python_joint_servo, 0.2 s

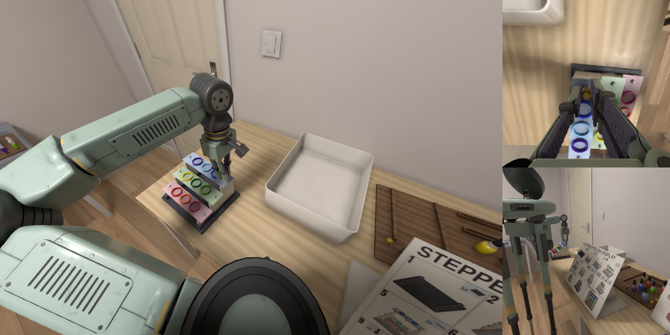R joints -82 105 70 124 67 98 73, 578 103 954, 0 0 -100, -87 49 0, 14. Torso joints 618. Base. Camera 236 4 1347, 69 3 -73, 5 -100 0
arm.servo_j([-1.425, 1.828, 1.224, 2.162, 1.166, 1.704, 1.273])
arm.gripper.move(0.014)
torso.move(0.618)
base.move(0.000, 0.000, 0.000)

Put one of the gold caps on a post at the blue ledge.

arm.servo_j([-1.427, 1.821, 1.232, 2.170, 1.178, 1.696, 1.271])
arm.gripper.move(0.000)
